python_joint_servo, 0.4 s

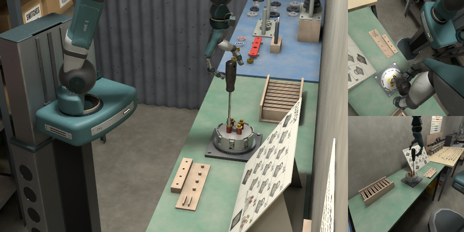R joints -40 10 101 69 -171, 431 290 298, 52 31 -80, -68 -41 -60, 54, tips 15 12 124, 24 82 125, 6 81 125. Torso joints 663. Base. Camera 1182 -1097 1041, -50 71 -50, 83 56 -2
arm.servo_j([-0.706, 0.171, 1.766, 1.204, -2.978])
arm.gripper.move(0.054)
arm.move_thumb(0.015, 0.012, 0.124)
arm.move_index(0.024, 0.082, 0.125)
arm.move_middle(0.006, 0.081, 0.125)
torso.move(0.663)
base.move(0.000, 0.000, 0.000)

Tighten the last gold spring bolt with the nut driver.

arm.servo_j([-0.707, 0.172, 1.763, 1.207, -2.975])
arm.gripper.move(0.042)
arm.move_thumb(0.015, 0.019, 0.124)
arm.move_index(0.024, 0.076, 0.125)
arm.move_middle(0.006, 0.075, 0.125)
